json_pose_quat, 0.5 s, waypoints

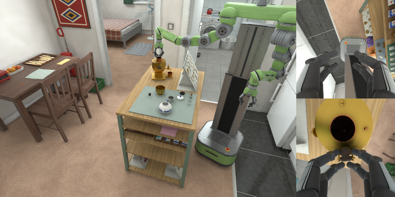R 129 -810 1082, 0 0 -100, 56 -83 0, 27, tips 18 -22 147, 18 21 147, -18 10 143, -18 -10 143. L 237 133 935, 0 0 -100, 0 -100 0, 40, tips 18 28 146, 18 -28 146, -18 -28 146, -18 28 146. Base. Camera 1587 211 1794, -63 -51 -58, -62 78 -2
{"right": {"position": [0.129, -0.810, 1.082], "rotation": [0.001, -0.956, -0.293, 0.000], "gripper": 0.027, "thumb": [0.018, -0.022, 0.147], "index": [0.018, 0.021, 0.147], "middle": [-0.018, 0.010, 0.143], "ring": [-0.018, -0.010, 0.143]}, "left": {"position": [0.237, 0.133, 0.935], "rotation": [0.000, 1.000, 0.000, 0.000], "gripper": 0.040, "thumb": [0.018, 0.028, 0.146], "index": [0.018, -0.028, 0.146], "middle": [-0.018, -0.028, 0.146], "ring": [-0.018, 0.028, 0.146]}, "base": [0.000, 0.000, 0.000]}

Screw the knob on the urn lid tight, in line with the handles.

{"right": {"position": [0.141, -0.818, 1.082], "rotation": [0.001, -0.753, -0.658, -0.002], "gripper": 0.020, "thumb": [0.018, -0.018, 0.147], "index": [0.018, 0.017, 0.147], "middle": [-0.018, 0.016, 0.147], "ring": [-0.018, -0.017, 0.147]}, "left": {"index": [0.018, -0.027, 0.146], "middle": [-0.018, -0.027, 0.146], "ring": [-0.018, 0.027, 0.146]}}
